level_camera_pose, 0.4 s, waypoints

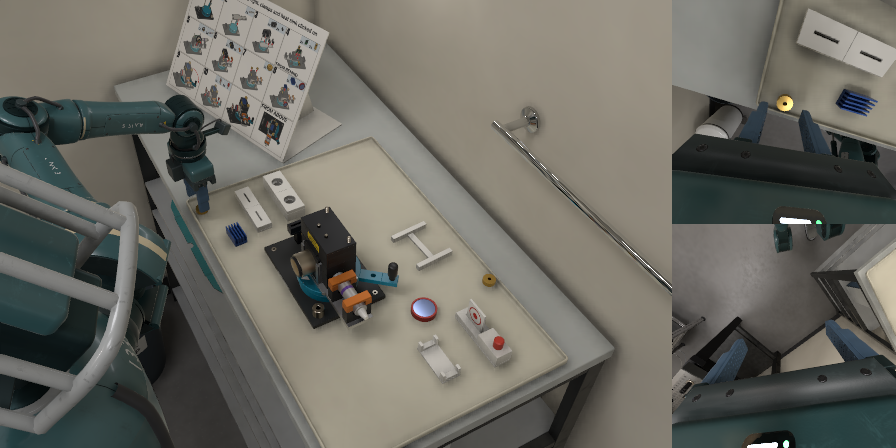R 13 767 211, 0 100 0, 2 0 100, 110. L -278 1036 1064, -1 100 1, 55 1 -83, 44. Base. Camera 1935, 0 72 69, 100 0 0
R503692303500600500502500600110 L430759516499600501555501417044 B500500500

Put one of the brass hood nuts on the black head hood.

L431766517499600500555500417044
